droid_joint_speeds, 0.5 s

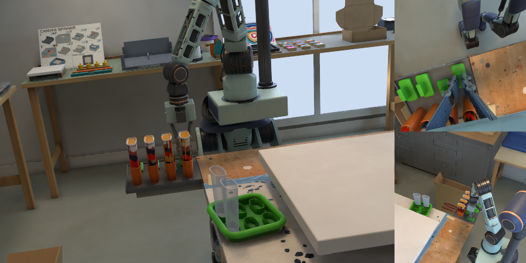R joints 19 24 -32 131 24 31 -66, 268 -265 34, 0 0 -100, 7 100 0, 11. Torso joints 247. Base. Camera 1758 -414 632, -94 13 -33, 17 98 -10

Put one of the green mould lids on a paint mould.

[-0.06, -0.07, -0.06, -0.01, -0.08, 0.08, 0.07, 0.95, 0.000, 0.000, 0.000, 0.000]
